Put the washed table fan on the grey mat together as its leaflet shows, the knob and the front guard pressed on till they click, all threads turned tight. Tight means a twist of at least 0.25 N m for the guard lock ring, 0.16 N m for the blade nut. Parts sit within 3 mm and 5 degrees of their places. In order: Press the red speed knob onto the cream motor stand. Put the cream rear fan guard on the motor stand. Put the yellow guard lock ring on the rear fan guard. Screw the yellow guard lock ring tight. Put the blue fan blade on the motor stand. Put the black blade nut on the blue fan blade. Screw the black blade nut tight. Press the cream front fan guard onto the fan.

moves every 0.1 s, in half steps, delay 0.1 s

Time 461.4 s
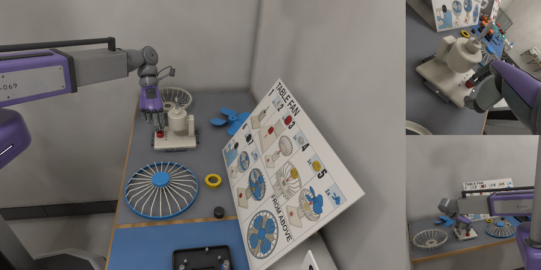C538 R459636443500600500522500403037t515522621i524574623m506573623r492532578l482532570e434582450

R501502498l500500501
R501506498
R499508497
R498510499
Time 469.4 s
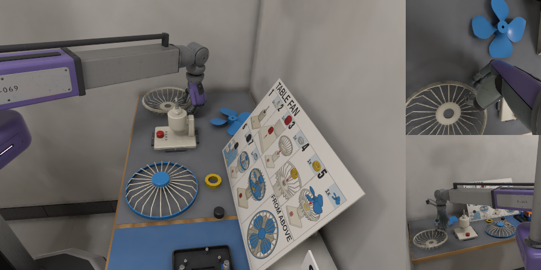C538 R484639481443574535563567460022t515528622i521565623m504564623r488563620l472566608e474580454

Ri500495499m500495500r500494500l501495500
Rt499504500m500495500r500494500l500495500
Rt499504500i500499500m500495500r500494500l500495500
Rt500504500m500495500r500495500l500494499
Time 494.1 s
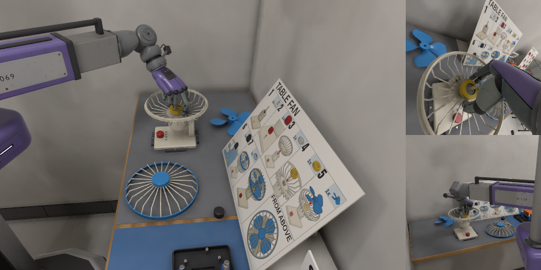C538 R477615438499600499590501457053t515513622i523581623m506580623r492529572l482531564e433564429

R499498497503392499500r500501503l500502505
R499498497503394499500r500501503l500502504
R499496497503392499500r500501503
R499496497503392499500r500501502
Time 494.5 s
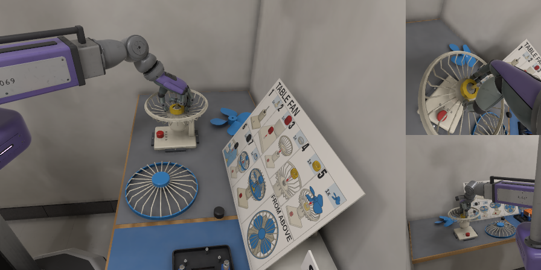C538 R476615438499600498597502524051t515514622i523581623m506581623r492531576l482532569e431564415

R501496498504392500500l500500502
R501496496504392500500
R501496498504394501500
R501496498504392501500
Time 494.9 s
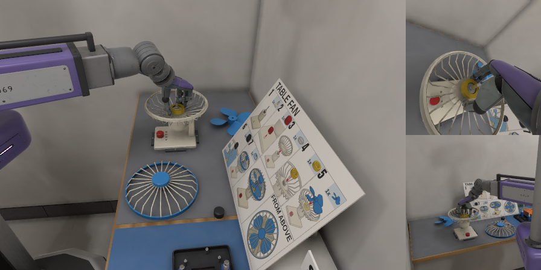C538 R476615438500600499550501586051t515514622i523581623m506581623r492532578l481532571e441564401

R503496499502392501500
R500496500501392503500
R500498500501392503500
R501498498501394503500
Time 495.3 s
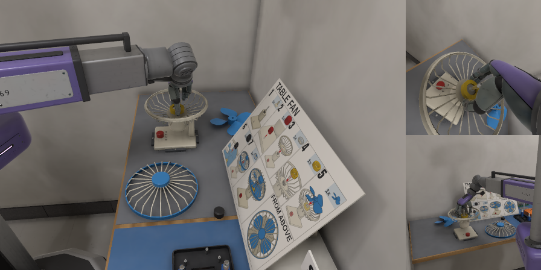C538 R477615438501600499465501594051t515515622i523581623m506581623r492532578l481532571e466564403

R501498498501392503500
R500498500499392502500
R500496500499400502500
R500496500499436504500
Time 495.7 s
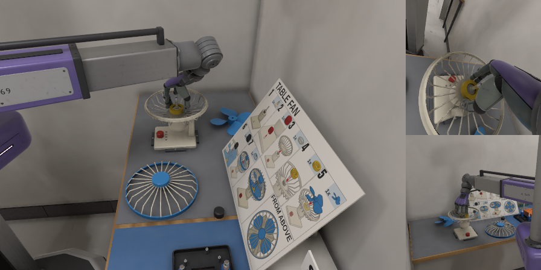C538 R477615438501600501413501550051t515515622i523581623m506581623r492532578l481532571e478564413

hold
hold
hold
Rt500501500i500504500m500497500
Rt500505500i500500499m500494500
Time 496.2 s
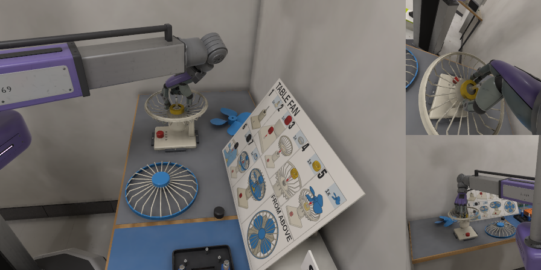C538 R477615438500600500406500533051t515515622i523581624m506580623r492532578l481532571e482564420

Rt500508500i500496500m500494500
Rt500510500i500493500m500494500
Rt500496500i500491500m500498500
R496498499500506500500i500494499m500499499
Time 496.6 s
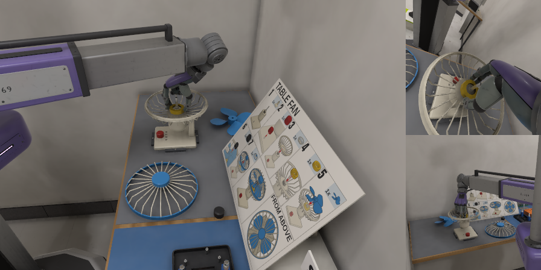C538 R477615438499600500406500533043t515518623i523576623m506575624r492532578l481532571e483564420

R496498499501542498500t501498499i500494499m500497499
R499498497501584498500t501506499i500493500m500495499r500499499l501500499
R500498496500604500500t501512498i499491499m500493498r500499496l502499497
R501498498500608500500t501513498i499490499m500492498r500499496l502499496
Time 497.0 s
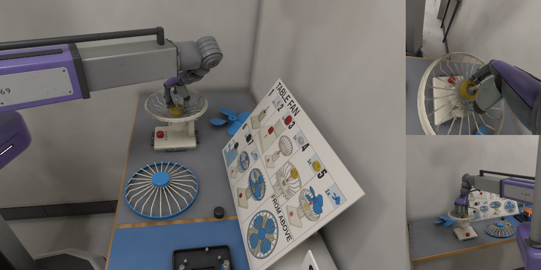C538 R476615439500600499433500574040t515518622i524572623m506573623r492531577l482532569e475564409

R501498496501608498500m500492498r500499496l502499496
R501498496501608498500r500499496l502500496
R500498496501608498500r500499496l501500496
R499498497501608496500r500499496l501499496
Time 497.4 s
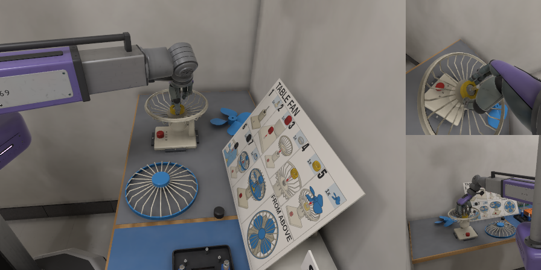C538 R477615439499600499497501600039t515518622i525572623m507573623r492530573l483531564e462564401

R499498497501608496500r500499496l501499496
R498498495501606498500r500499496l501500497
R498498495499606497500t502511498r500499496
R497498497499608497500r500499496l500501498
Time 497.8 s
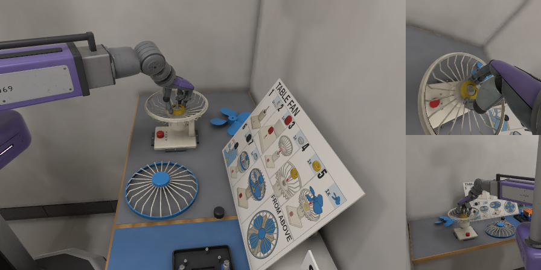C538 R477615438498600500569501573039t515519622i525572623m507574623r492529568l484530560e442563401

R497498497499608497500
R497498497499606497500
R498498499499608497500t502510498i498490498m499491498r500501498l500500499
R498498499496608499500
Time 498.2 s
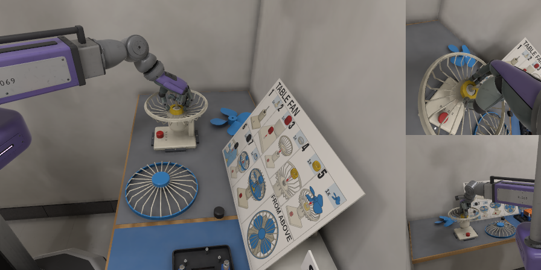C538 R477615438499600501600501493039t515519622i525572623m506573623r492528566l483531557e430564419

R498498499496610499500
R498498499498608499500r499500498
R498498499498608499500
R498498499497608501500
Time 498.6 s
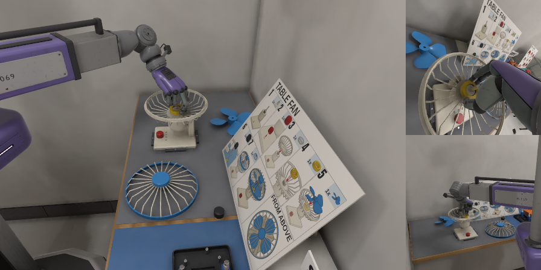C538 R477615438500600501564501423039t516519622i525572623m506573623r492528564l483531556e438564438

R497498501497606501500
R497498501499600502500
R497498501499564502500
hold
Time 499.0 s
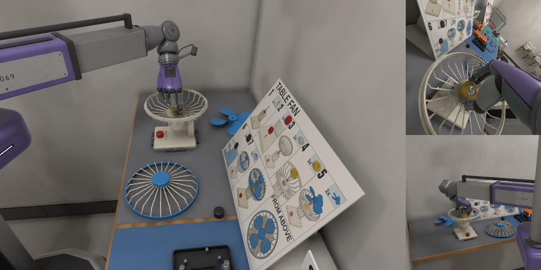C538 R477615438501600500504500400039t516519622i525572623m506573623r492528564l483531556e453564448

hold
hold
Rt500506499i499495499m500496499r500500499
R498498499500494500500t499500500i500501500m500501500r500499500
R498498499500458500500t500499500r499500500
